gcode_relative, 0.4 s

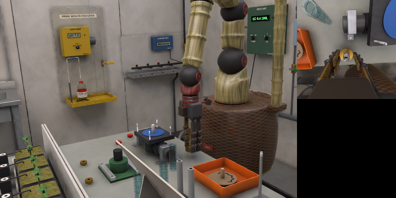R 372 63 54, -1 -1 -100, -21 -98 1, 47. Camera 1183 867 513, -59 -78 -23, -79 61 -5

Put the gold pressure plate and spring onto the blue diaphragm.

G91 G1 X4.3 Y-8.9 Z82.8 A0.1 B-0.1 C0.0 S39.7
